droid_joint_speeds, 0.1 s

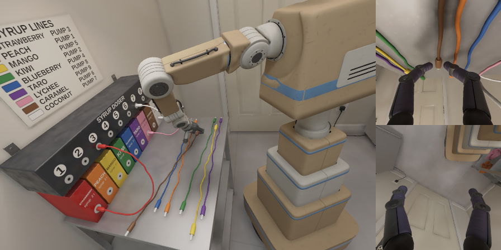R joints -15 138 25 136 -55 31 73, 272 -345 285, 0 0 -100, 0 100 0, 126, tips 0 -74 146, 0 74 147. L joints 22 94 -84 108 3 6 -30, 271 458 22, 48 -34 -81, 57 82 0, 22, tips 0 19 146, 0 -19 147. Torso joints 542. Base. Camera -477 569 609, 82 -8 -57, -25 -94 -22

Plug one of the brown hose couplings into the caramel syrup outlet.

[0.00, 0.00, 0.00, 0.00, 0.00, 0.00, 0.00, 0.00, 0.000, 0.000, 0.000, 0.000, 0.000, 0.000, -0.02, -0.06, -0.02, -0.08, 0.03, 0.02, -0.01, 0.91, 0.000, -0.020, 0.000, 0.000, 0.019, 0.000, 0.000, 0.000, 0.000, 0.00]
